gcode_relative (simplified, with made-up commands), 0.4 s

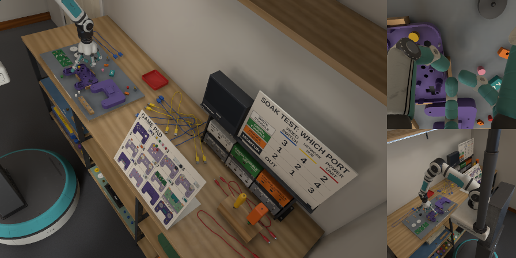R 596 111 869, -1 -1 -100, 49 -87 0, 19, tips 0 -18 133, 111 -36 131, 10 14 133, -10 14 133, -111 -36 131. Base. Camera 40 -1109 1983, 51 37 -78, 73 -66 17

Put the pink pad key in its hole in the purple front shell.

G91 G1 X24.0 Y-18.8 Z-0.1 A0.3 B0.1 C-33.4 S19.3
